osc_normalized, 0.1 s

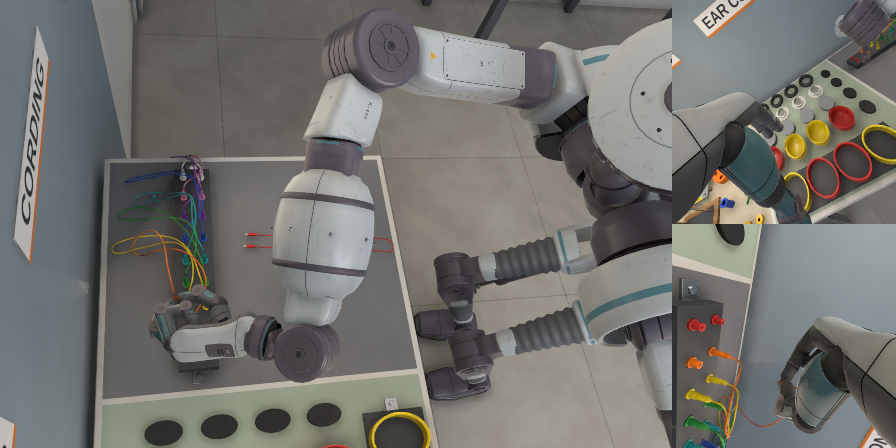R 852 97 133, 41 -83 -38, 90 44 0, 0, tips 24 47 133, 27 68 136, 9 56 79. L 435 518 253, 0 0 -100, -100 0 0, 119, tips 21 14 152, 30 -130 154, 6 -130 154. Base. Camera 805 437 1068, -22 -44 -87, -98 11 19

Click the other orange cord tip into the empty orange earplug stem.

[-0.070, 0.036, -0.089, 0.000, 0.000, 0.000, 1.00, 0.000, 0.000, 0.000, 0.000, 0.000, 0.000, 0.000, 0.000, 0.000, 0.000, 0.000, 0.000, 0.000, 0.000, 0.000, -1.00, 0.000, 0.000, 0.000, 0.000, 0.000, 0.000, 0.000, 0.000, 0.000, 0.000, 0.000, 0.000]
